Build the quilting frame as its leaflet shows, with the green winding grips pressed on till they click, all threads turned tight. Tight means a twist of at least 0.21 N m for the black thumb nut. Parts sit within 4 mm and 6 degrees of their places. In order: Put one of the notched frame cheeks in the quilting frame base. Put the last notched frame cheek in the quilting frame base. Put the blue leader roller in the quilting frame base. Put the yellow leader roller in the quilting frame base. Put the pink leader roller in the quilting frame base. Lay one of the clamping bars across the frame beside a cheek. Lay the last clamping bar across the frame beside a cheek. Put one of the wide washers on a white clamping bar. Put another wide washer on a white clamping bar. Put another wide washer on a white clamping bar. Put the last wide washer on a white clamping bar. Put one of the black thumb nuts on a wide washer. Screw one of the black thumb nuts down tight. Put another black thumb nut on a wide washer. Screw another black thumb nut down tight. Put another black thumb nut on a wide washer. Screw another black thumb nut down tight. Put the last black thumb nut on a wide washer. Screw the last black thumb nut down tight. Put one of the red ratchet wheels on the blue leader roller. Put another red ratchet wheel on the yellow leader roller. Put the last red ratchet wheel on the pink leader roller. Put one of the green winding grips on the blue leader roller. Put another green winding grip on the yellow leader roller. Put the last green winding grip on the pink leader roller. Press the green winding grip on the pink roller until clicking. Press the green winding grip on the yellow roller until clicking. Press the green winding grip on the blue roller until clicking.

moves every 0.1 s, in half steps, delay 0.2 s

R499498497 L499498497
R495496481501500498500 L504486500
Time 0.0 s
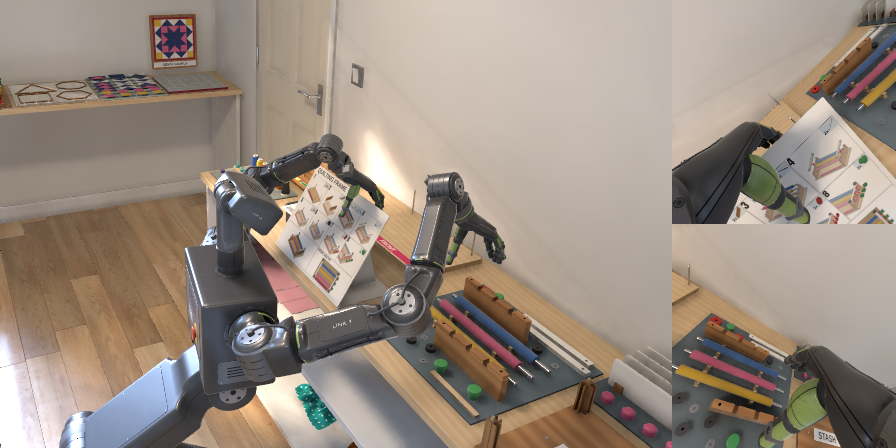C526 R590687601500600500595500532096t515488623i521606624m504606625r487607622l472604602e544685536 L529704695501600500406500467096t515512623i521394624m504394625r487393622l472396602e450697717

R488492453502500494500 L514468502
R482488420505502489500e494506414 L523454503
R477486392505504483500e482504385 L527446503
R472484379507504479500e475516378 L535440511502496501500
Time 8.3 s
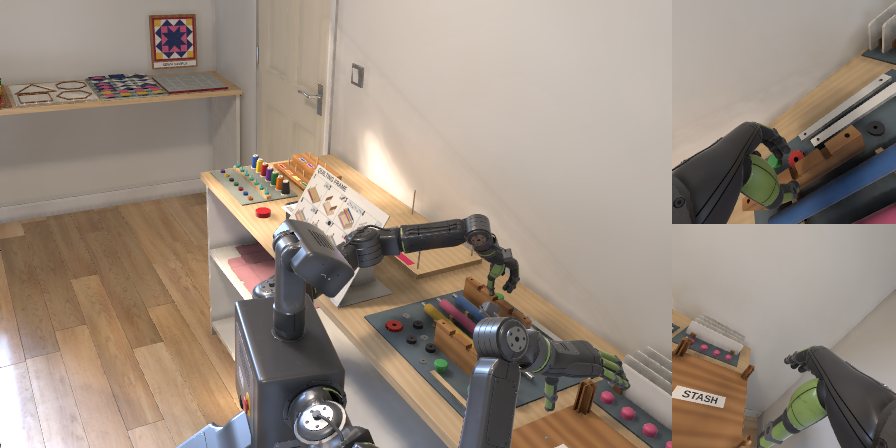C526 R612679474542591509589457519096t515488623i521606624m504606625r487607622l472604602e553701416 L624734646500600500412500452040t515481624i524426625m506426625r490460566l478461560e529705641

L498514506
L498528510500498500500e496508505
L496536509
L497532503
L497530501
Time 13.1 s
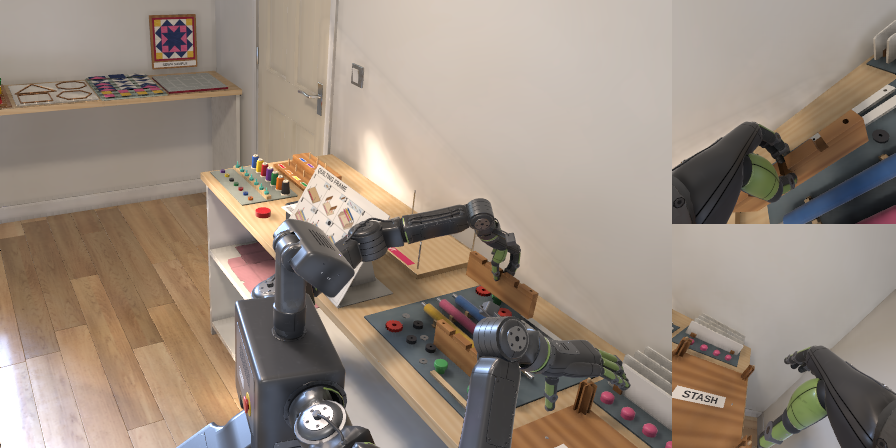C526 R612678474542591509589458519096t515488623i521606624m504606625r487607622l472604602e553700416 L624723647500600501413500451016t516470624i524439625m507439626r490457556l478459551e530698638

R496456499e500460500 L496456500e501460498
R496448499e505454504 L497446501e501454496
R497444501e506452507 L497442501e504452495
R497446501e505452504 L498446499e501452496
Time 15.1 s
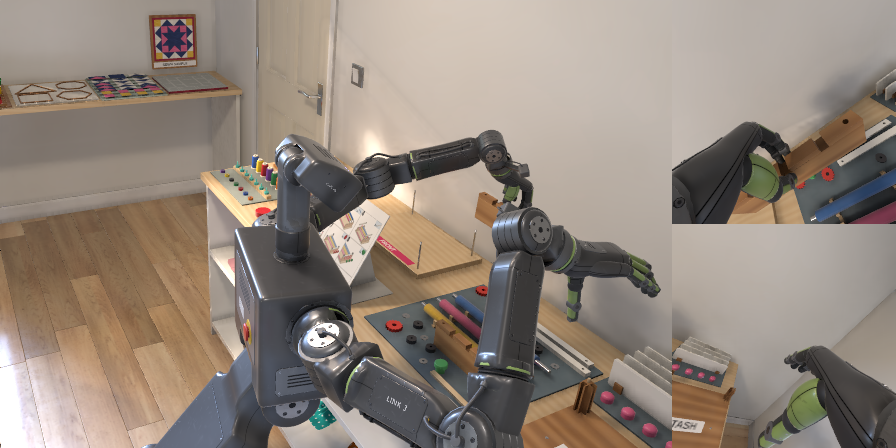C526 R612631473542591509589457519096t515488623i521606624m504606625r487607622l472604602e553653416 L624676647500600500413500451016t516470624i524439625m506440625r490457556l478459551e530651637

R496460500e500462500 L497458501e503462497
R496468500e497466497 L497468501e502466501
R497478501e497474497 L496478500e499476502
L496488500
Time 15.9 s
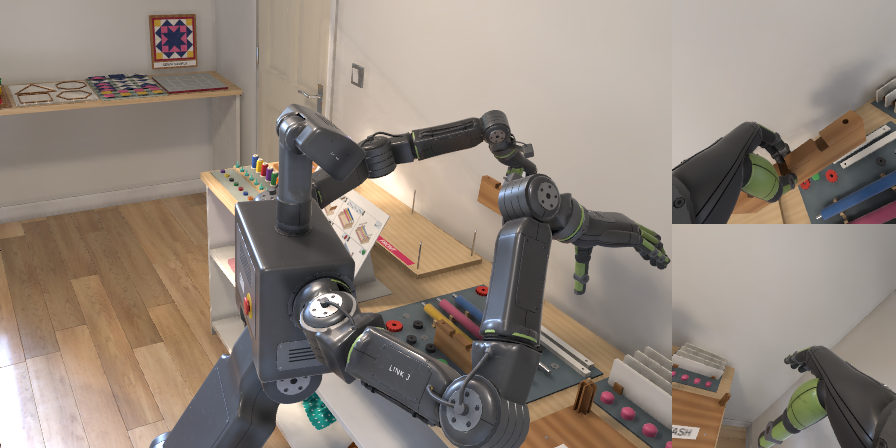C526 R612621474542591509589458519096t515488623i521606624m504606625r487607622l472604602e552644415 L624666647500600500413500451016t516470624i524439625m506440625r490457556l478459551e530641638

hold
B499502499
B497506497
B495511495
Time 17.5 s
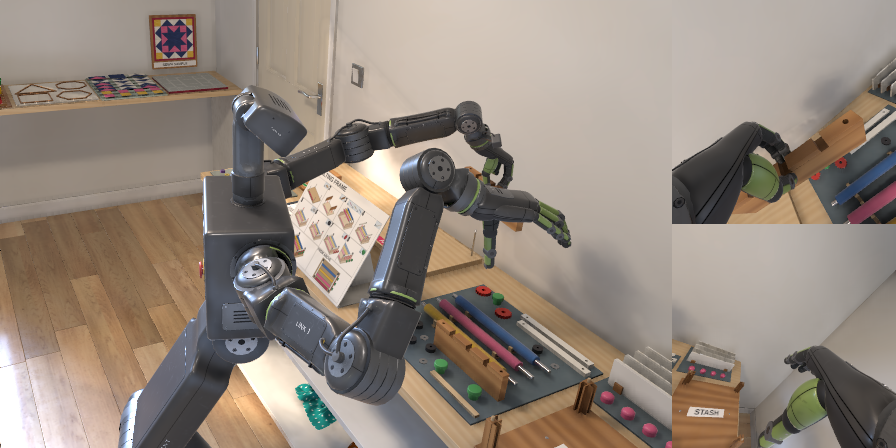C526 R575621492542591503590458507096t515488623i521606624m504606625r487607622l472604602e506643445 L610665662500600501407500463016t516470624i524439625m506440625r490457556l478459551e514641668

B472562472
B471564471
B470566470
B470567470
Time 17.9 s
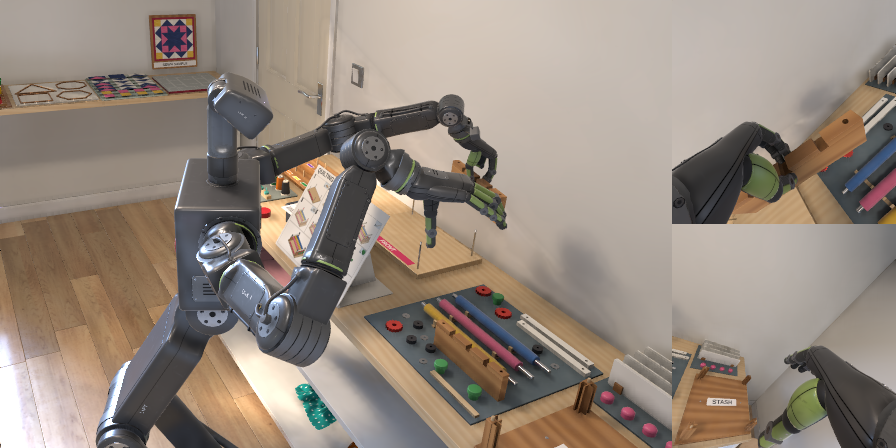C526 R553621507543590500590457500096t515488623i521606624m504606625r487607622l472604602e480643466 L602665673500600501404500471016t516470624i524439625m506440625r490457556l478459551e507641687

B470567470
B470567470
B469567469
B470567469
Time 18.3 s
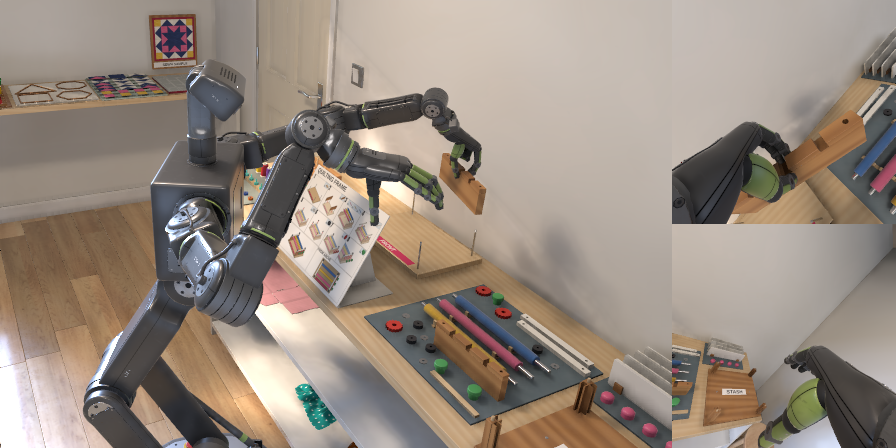C526 R530621525542590496590457491096t515488623i521606624m504606625r487607622l472604602e453643491 L594665687500600501402500479016t516470624i524439625m506440625r490457556l478459551e501641709

B470566470
B471565471
B471563472
B473561472
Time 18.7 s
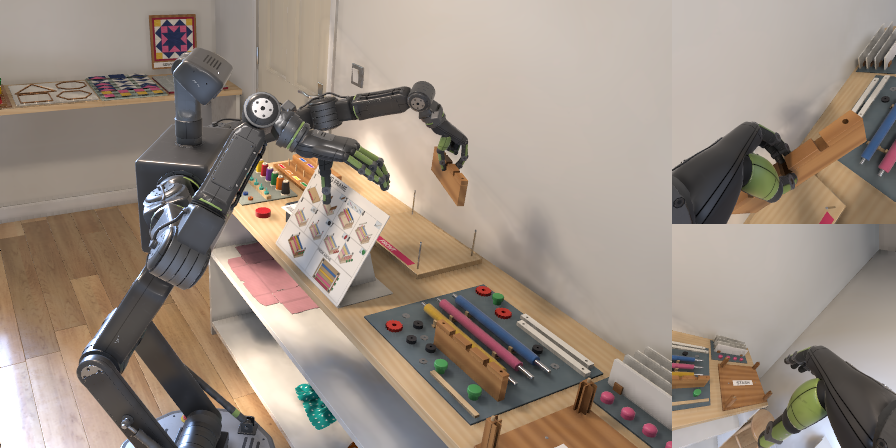C526 R509621545542590492589457483096t515488623i521606624m504606625r487607622l472604602e430643518 L588665700500600501401500489016t516470624i524439625m506440625r490457556l478459551e497641730

B474558474
B475555475
B476552476
B477549478
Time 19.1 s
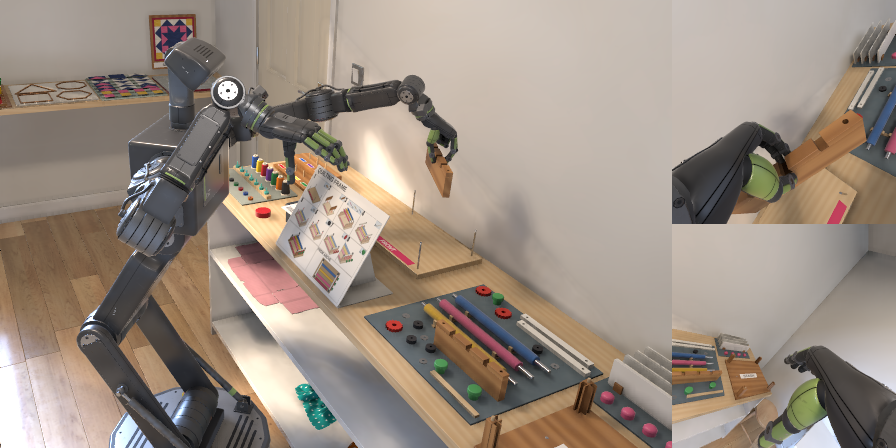C526 R492621565541590488587457476096t515488623i521606624m504606625r487607622l472604602e411643543 L583665713500600500400500497016t516470624i524439625m506440625r490457556l478459551e496641750

B479545480
B481541481
B483537483
B485532485
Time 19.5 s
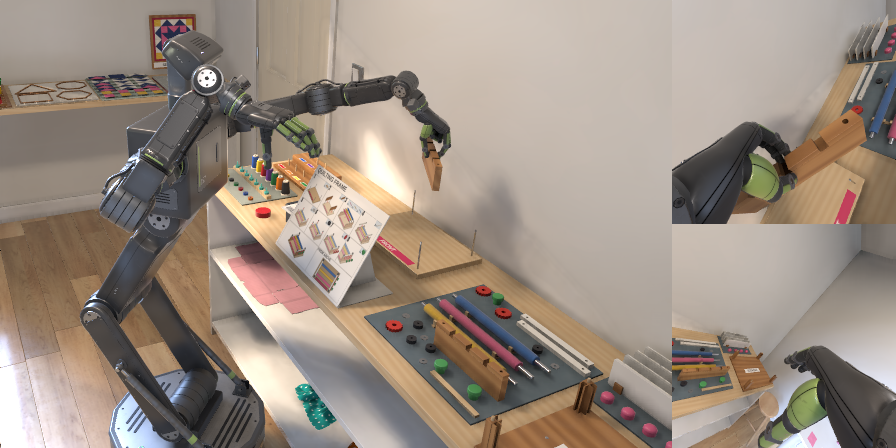C526 R480621581540590486585457470096t515488623i521606624m504606625r487607622l472604602e397643564 L580665723500600500400500503016t516470624i524439625m506440625r490457556l478459551e495641765

B487527488
B489523490
B492518492
B494513494
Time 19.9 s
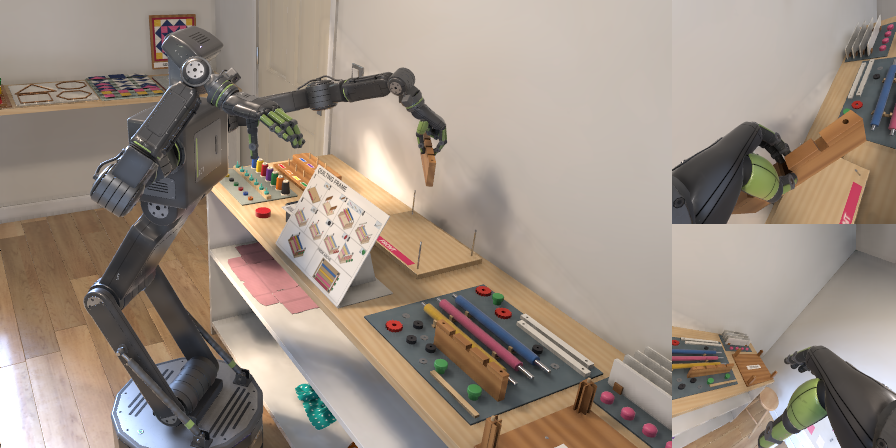C526 R472621593539590484584457466096t515488623i521606624m504606625r487607622l472604602e390643578 L579666730500600500400500508016t516470624i524439625m506440625r490457556l478459551e495641775

B496507496
hold
hold
hold
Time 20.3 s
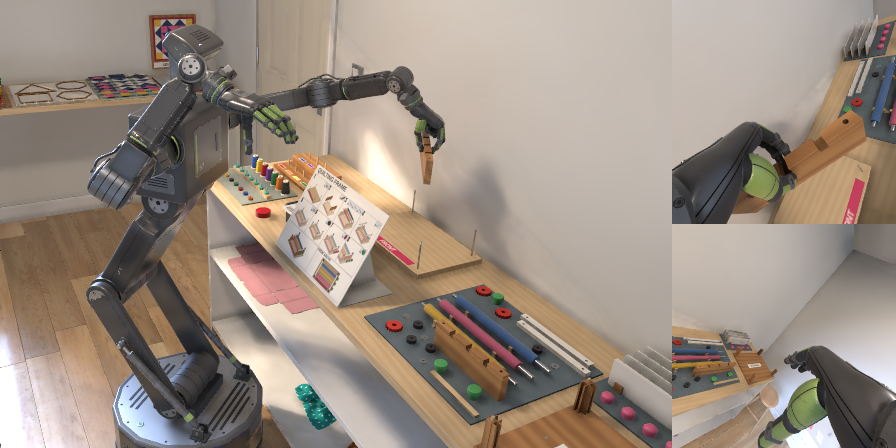C526 R470621597539590483583457465096t515488623i521606624m504606625r487607622l472604602e388643582 L578666732500600500400500509016t516470624i524439625m506440625r490457556l478459551e496641777

hold
hold
hold
hold
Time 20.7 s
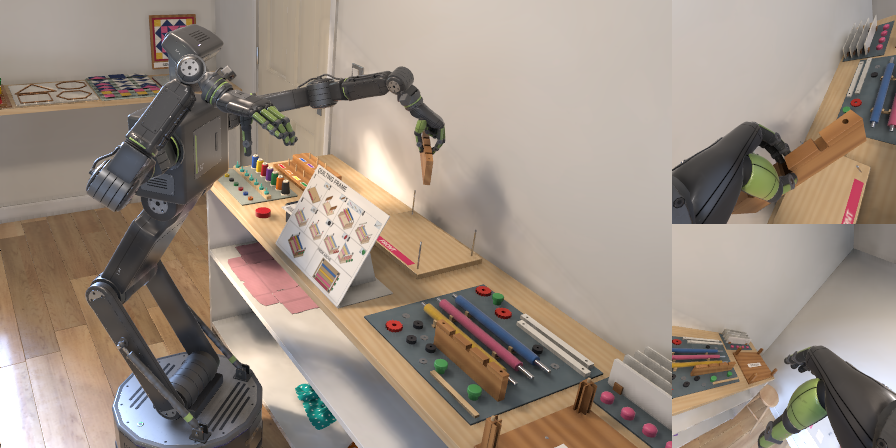C526 R469621595539591484583458465096t515488623i521606624m504606625r487607622l472604602e387643582 L578665731500600501400500509016t516470624i524439625m506440625r490457556l478459551e496641778

hold
hold
L497498505
L491512525500506500500
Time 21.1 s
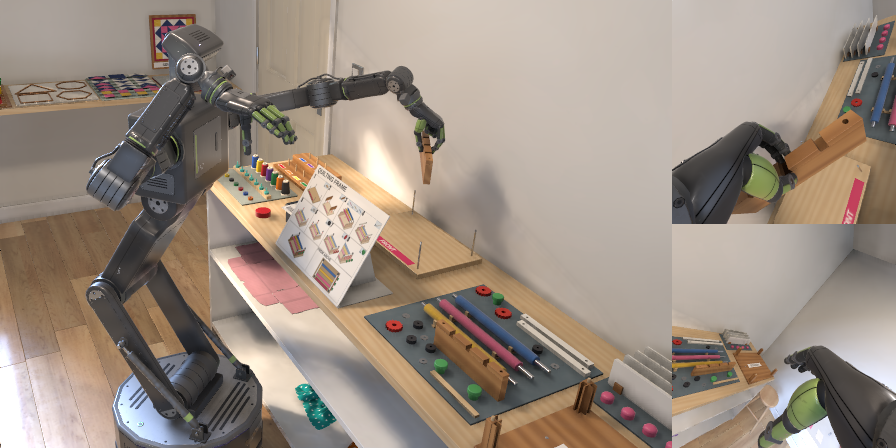C526 R469621596539590483583457465096t515488623i521606624m504606625r487607622l472604602e387643582 L578665732500600500400500509016t516470624i524439625m506440625r490457556l478459551e496641778

L487530548500512500500
L482550572498524500500
L477564586498536500500
L475572594498546500500
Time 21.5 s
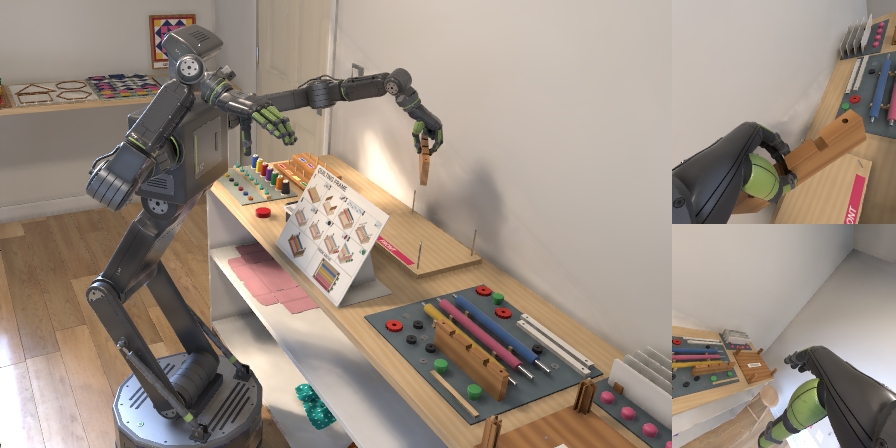C526 R469621595539591484583458465096t515488623i521606624m504606625r487607622l472604602e387643582 L576670738500600501401500516016t516470624i524439625m506440625r490457556l478459551e494646789

L475572596498552500500
L475570596500552500500
L473566597500550500500
L474564599500546500500t501489497i500503499e467526545
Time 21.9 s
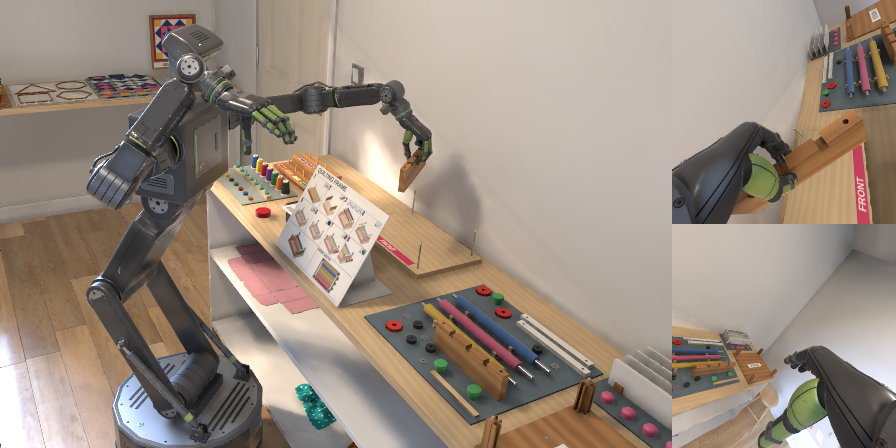C526 R469621596539590483583457465096t515488623i521606624m504606625r487607622l472604602e387643582 L572686758500600500413500549016t516470624i524439625m506440625r490457556l478459551e486657807

L474562599498544500500
L475564596500542500500
L477564587500538500500
L482556564500530500500
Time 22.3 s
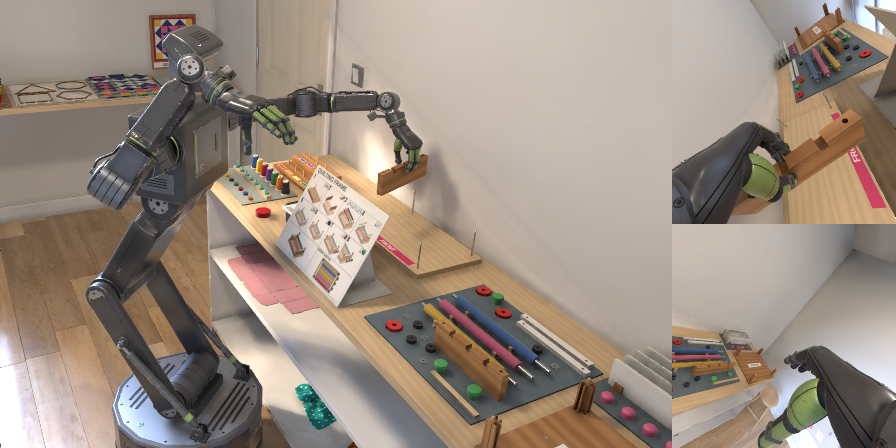C526 R469621596539591484583457465096t515488623i521606624m504606625r487607622l472604602e388644582 L566701779500600500434500575016t517470624i524439625m506440625r490457556l478459551e480663815

L488542538500524500500
L493522516
L495504503502504500500
hold
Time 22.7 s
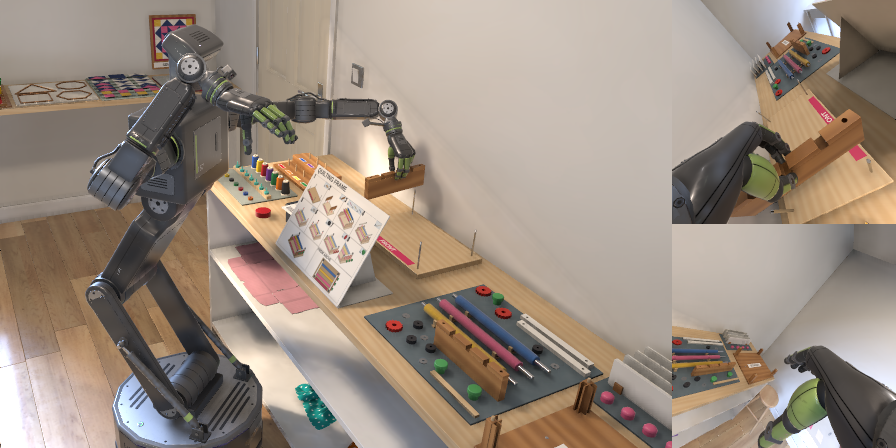C526 R470621596539590483583457465096t515488623i521606624m504606625r487607622l472604602e388644582 L563713792500600499451500587016t517470624i524439625m506440625r490457556l478459551e480667814

hold
L498494499500500500500
hold
L498496499
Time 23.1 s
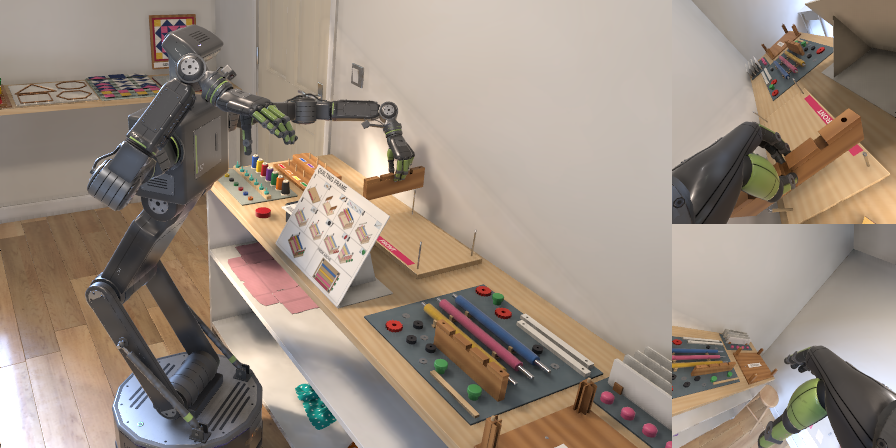C526 R469621596539590483583457465096t515488623i521606624m504606625r487607622l472604602e388644582 L563713792500600500451500587016t517470624i524439625m506440625r490457556l478459551e480667814

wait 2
Lt499489497
hold
L498496499500502500500
L498496499499504502500
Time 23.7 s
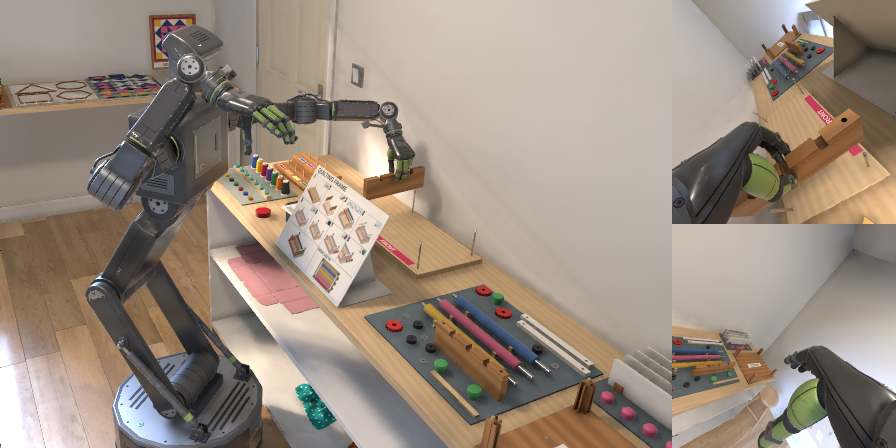C526 R469621596539591483583457465096t515488623i521606624m504606625r487607622l472604602e388644582 L563713792500600500452500588016t516470624i524439625m506440625r490457556l478459551e480667814

L497498497499508502500
L497498497499508502500
L497498497499506502500
hold
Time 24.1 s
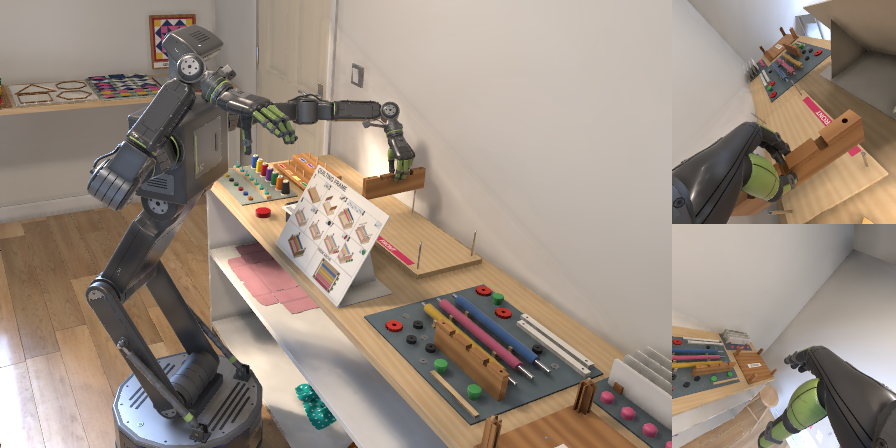C526 R469621596539590483583457465096t515488623i521606624m504606625r487607622l472604602e388644582 L563714791499600499455500589016t516470624i524439625m506440625r490457556l478459551e482667811

hold
hold
hold
hold
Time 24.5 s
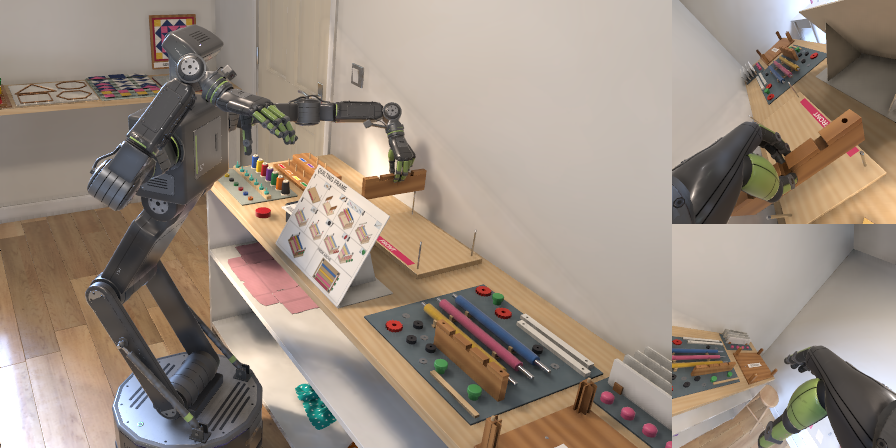C526 R469621596539591483584457465096t515488623i521606624m504606625r487607622l472604602e388644582 L563714791498600499457500590016t516470624i524439625m506440625r490457556l478459551e483667810

hold
L496496499
hold
hold
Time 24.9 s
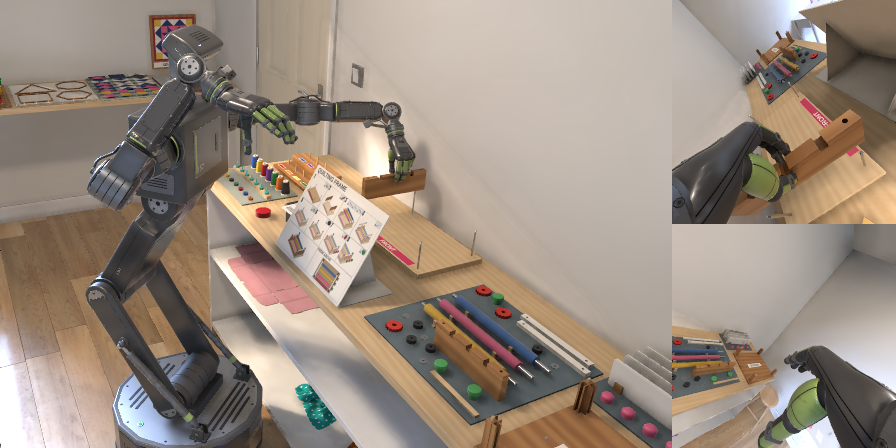C526 R469621596539590483583457465096t515488623i521606624m504606625r487607622l472604602e388644582 L563714791498600499457500590016t516470624i524439625m506440625r490457556l478459551e483667811

hold
hold
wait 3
L494498508
L488500517
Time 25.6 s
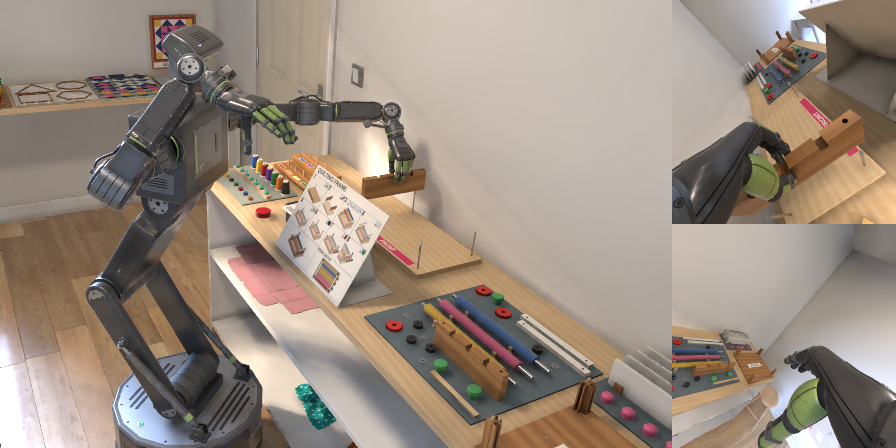C526 R469621596539591483583457465096t515488623i521606624m504606625r487607622l472604602e388644582 L563714791498600499457500590016t516470624i524439625m506440625r490457556l478459551e483667811

L487504522500498502500
L490506519
L494502510
hold
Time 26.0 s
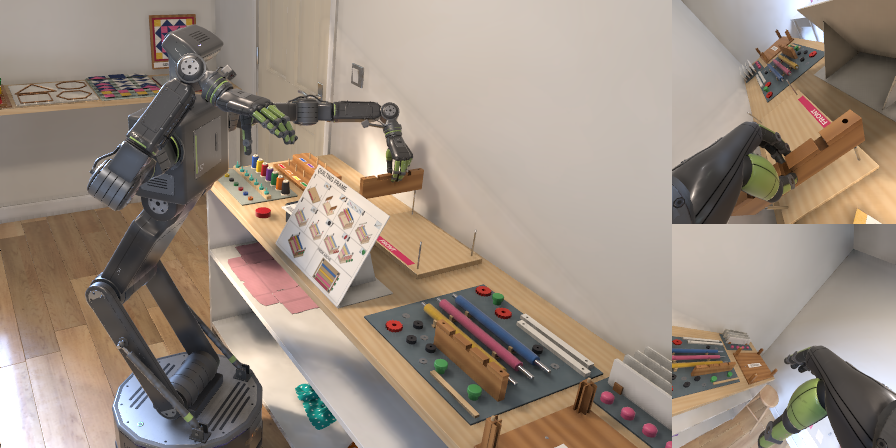C526 R469621596539590483583457465096t515488623i521606624m504606625r487607622l472604602e388644582 L561715795497600499456500590016t516470624i524439625m506440625r490457556l478459551e482667812

hold
hold
hold
hold
L495496497
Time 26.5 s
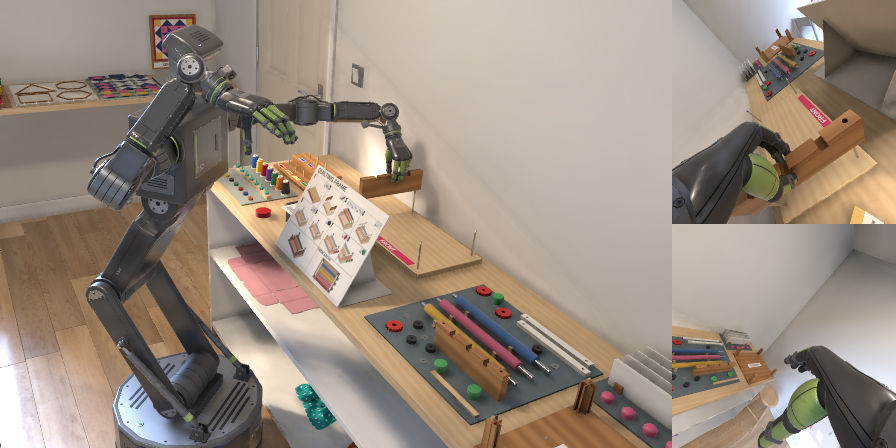C526 R469621596539591483583457465096t515488623i521606624m504606625r487607622l472604602e388644582 L561716795497600499456500590016t516470624i524439625m506440625r490457556l478459551e481668812

hold
L498496499
hold
hold
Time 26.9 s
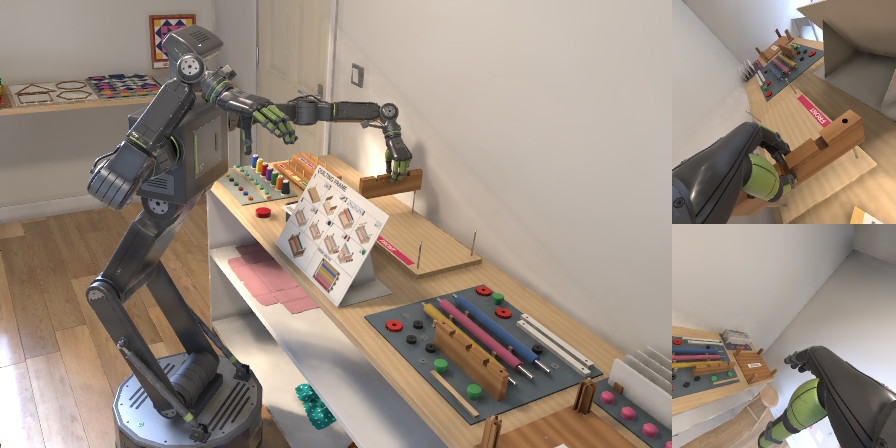C526 R469621596539591483583457465096t515488623i521606624m504606625r487607622l472604602e388644582 L561716795497600499456500590016t516470624i524439625m506440625r490457556l478459551e481668813

L496498501498500499500
L497500503
L497502503
L498504499
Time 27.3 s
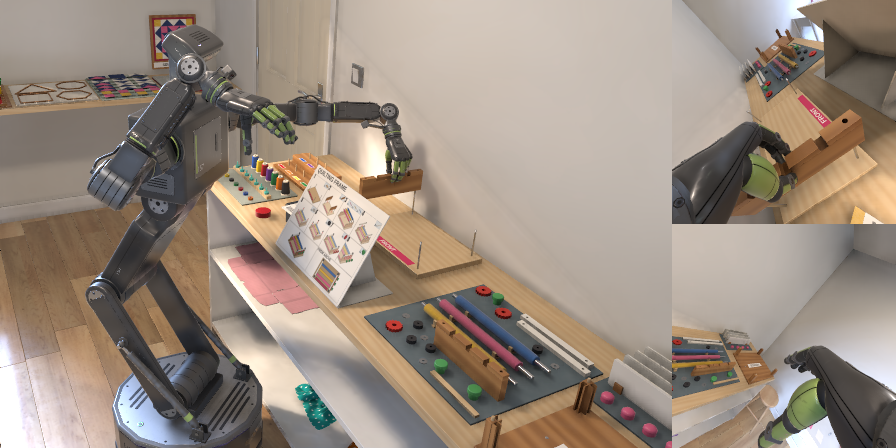C526 R469621596539591483583457465096t515488623i521606624m504606625r487607622l472604602e388644582 L561716795497600498456501590016t516470624i524439625m506440625r490457556l478459551e481668813

L498504499
L498504499
L498504499
L498504499
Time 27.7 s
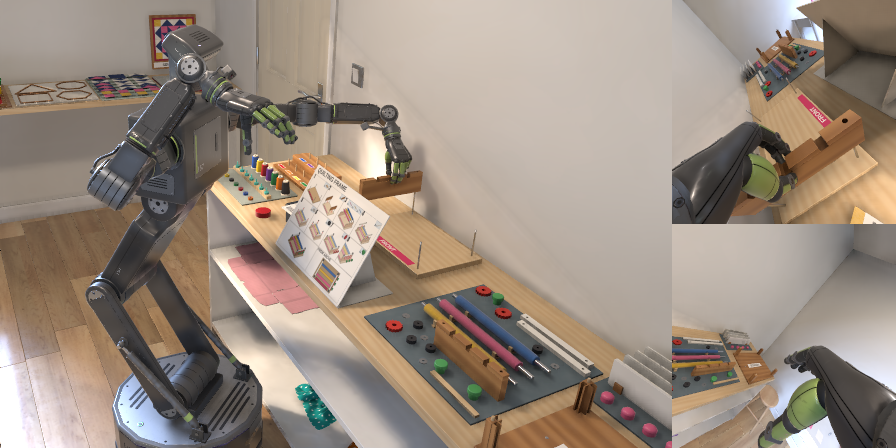C526 R469621596539590483583457465096t515488623i521606624m504606625r487607622l472604602e388644582 L561718796497600498456501590016t516470624i524439625m506440625r490457556l478459551e481669812

hold
hold
hold
L496514499
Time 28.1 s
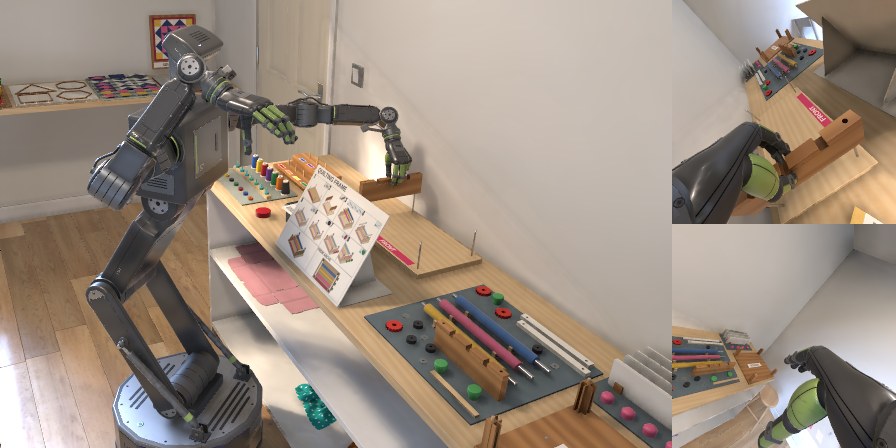C526 R469621596539591483583457465096t515488623i521606624m504606625r487607622l472604602e388644582 L561719796497600498456501590016t516470624i524439625m506440625r490457556l478459551e481669812

L496534499
L498544499
L498544499
L498544500
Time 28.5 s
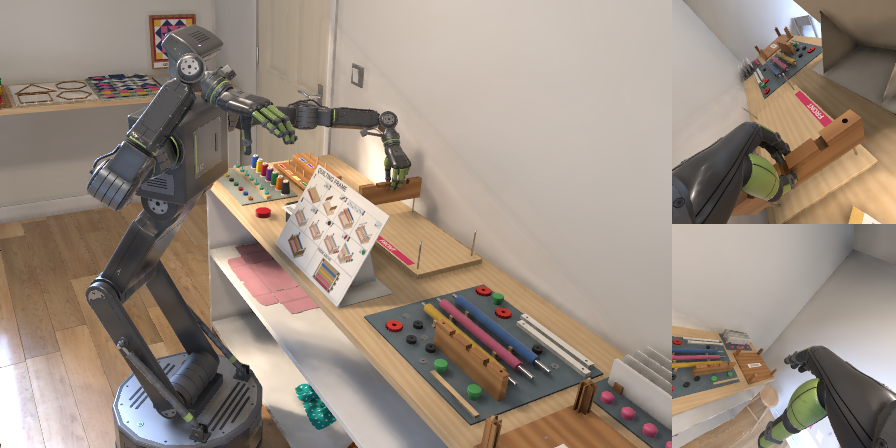C526 R469621596539590483583457465096t515488623i521606624m504606625r487607622l472604602e388644582 L561726795497600498456501590016t516470624i524439625m506440625r490457556l478459551e482672811

L498544499
L498542499
L496538499
L498528500
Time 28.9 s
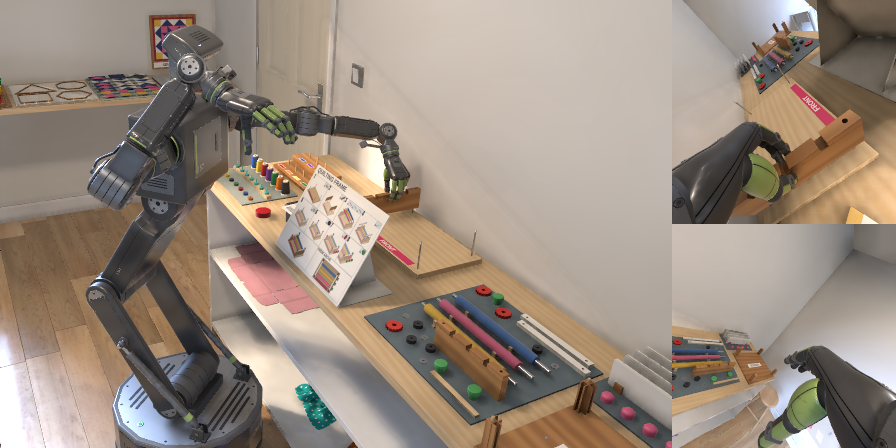C526 R469621596539591483583457465096t515488623i521606624m504606625r487607622l472604602e388644582 L561736795497600498456501590016t516470624i524439625m506440625r490457556l478459551e483677807

L498518500
L496506499
L496500499
hold
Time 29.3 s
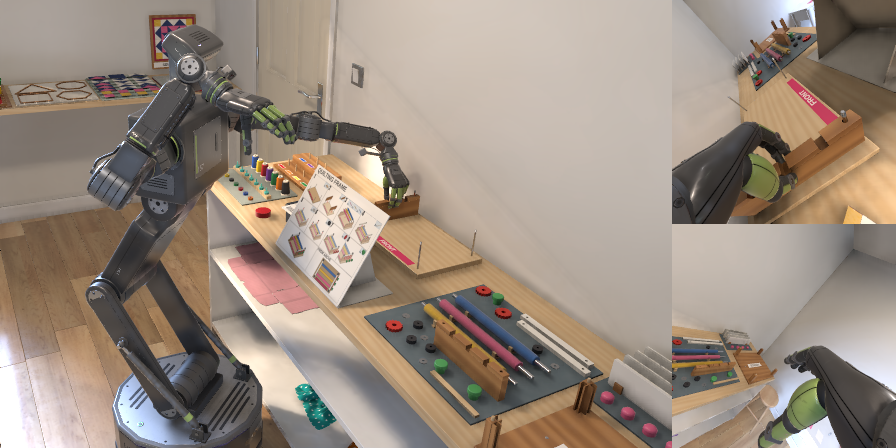C526 R469621596539590483583457465096t515488623i521606624m504606625r487607622l472604602e388644582 L561741795497600498456501590016t516470624i524439625m506440625r490457556l478459551e484679805

hold
L498496500
hold
hold
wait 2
